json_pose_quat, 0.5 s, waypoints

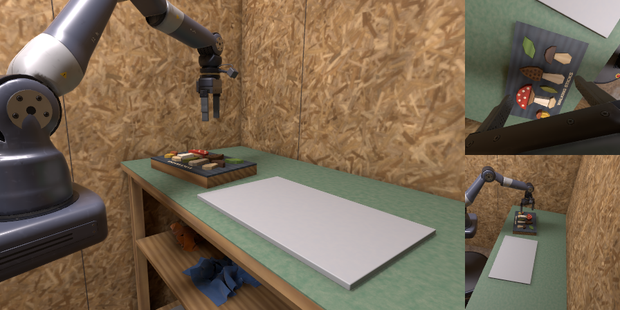R 616 68 203, 0 0 -100, -90 -44 0, 110. Camera -89 -609 286, 75 62 -22, 64 -77 0
{"arm": {"position": [0.616, 0.068, 0.203], "rotation": [0.000, -0.850, 0.528, -0.002], "gripper": 0.110}}

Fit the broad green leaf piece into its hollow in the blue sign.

{"arm": {"position": [0.611, 0.073, 0.213], "rotation": [0.000, -0.850, 0.527, 0.000]}}
